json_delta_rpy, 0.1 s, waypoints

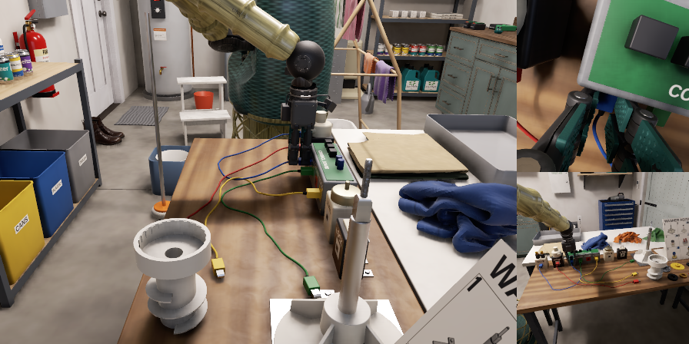R 668 -70 855, 1 0 -100, 100 -9 1, 18. Base. Camera 1577 -280 1242, -90 11 -42, 11 99 2

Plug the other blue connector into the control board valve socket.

{"arm": {"position": {"x": -0.1, "y": -1.3, "z": 0.8}, "rotation": {"roll": 0.3, "pitch": 0.1, "yaw": -0.2}, "grip": 0.00}, "base": {"forward": 0.0, "left": 0.0, "turn_left": -0.1}}
